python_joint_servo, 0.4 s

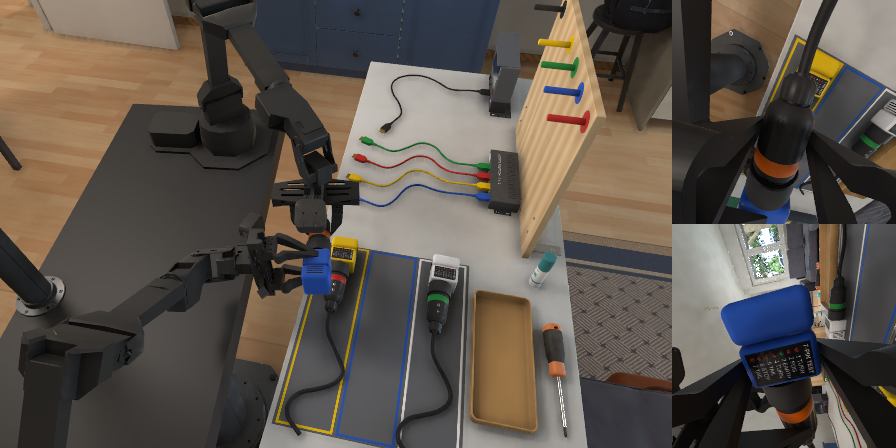R joints 83 49 78 -99 83 33, 320 48 157, 100 8 5, 6 -8 -100, 53. L joints 52 14 95 2 64 -36, 325 119 157, 5 -12 -99, 100 5 5, 38. Camera 399 -417 847, -5 63 -78, 100 8 0
right.servo_j([1.457, 0.863, 1.360, -1.732, 1.450, 0.584])
right.gripper.move(0.053)
left.servo_j([0.910, 0.240, 1.658, 0.035, 1.116, -0.631])
left.gripper.move(0.038)

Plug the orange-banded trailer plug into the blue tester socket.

right.servo_j([1.460, 0.864, 1.356, -1.732, 1.451, 0.582])
right.gripper.move(0.042)
left.servo_j([0.912, 0.240, 1.656, 0.037, 1.115, -0.633])
left.gripper.move(0.027)
